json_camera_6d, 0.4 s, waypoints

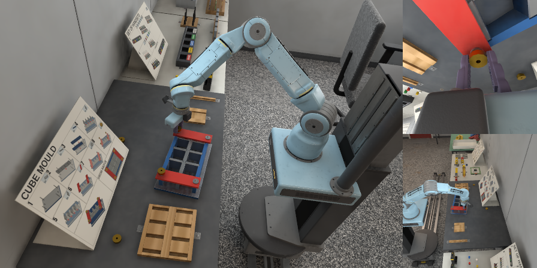R -89 -32 1189, -9 70 71, -54 56 -62, 25. Base. Camera 928, 10 -69 -71
{"arm": {"position": [-0.089, -0.032, 1.189], "rotation": [0.837, 0.439, -0.327, -0.540, 0.564, -0.625], "gripper": 0.025}, "base": [0.000, 0.000, 0.000]}

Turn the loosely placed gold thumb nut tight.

{"arm": {"position": [-0.084, -0.026, 1.184], "rotation": [0.175, 0.714, -0.679, -0.981, 0.063, -0.186], "gripper": 0.000}, "base": [0.000, 0.000, 0.000]}
